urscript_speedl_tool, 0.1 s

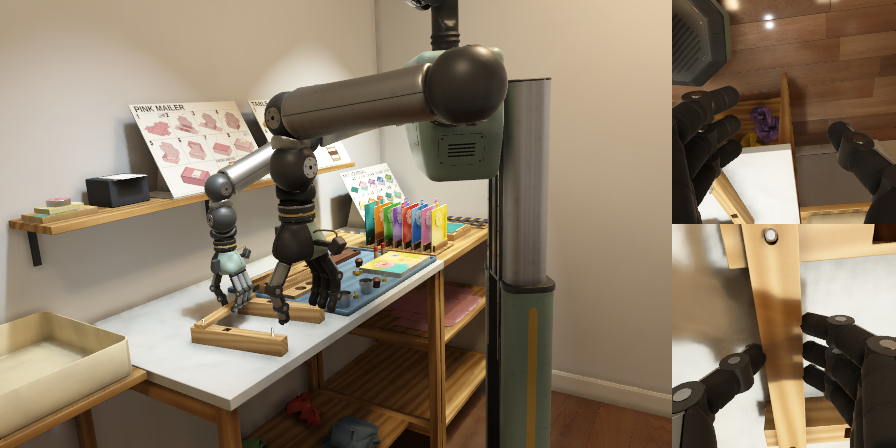R -309 501 1372, 2 100 -2, 91 -2 -41, 25, tips 0 -22 144, 23 20 146, 0 20 147, -23 20 146. L -72 323 851, 0 100 0, -71 0 -70, 66, tips 0 43 145, 23 -41 147, 0 -41 147, -23 -41 147. Base. Camera 560, -1 21 98, 100 6 0

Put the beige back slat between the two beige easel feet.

speedl(in_tool([0.000, 0.000, 0.000, 0.00, 0.00, 0.00]), a=5) # right
rq_move(202) # right
set_thumb([0.000, 0.000, 0.000]) # right
set_index([0.000, 0.011, -0.010]) # right
set_middle([0.000, 0.011, -0.010]) # right
set_ring([0.000, 0.011, -0.010]) # right
speedl(in_tool([0.000, 0.000, 0.000, 0.00, 0.00, 0.00]), a=5) # left
rq_move(122) # left
set_thumb([0.000, 0.000, 0.000]) # left
set_index([0.000, 0.000, 0.000]) # left
set_middle([0.000, 0.000, 0.000]) # left
set_ring([0.000, 0.000, 0.000]) # left
set_base([0.000, 0.000, 0.00])
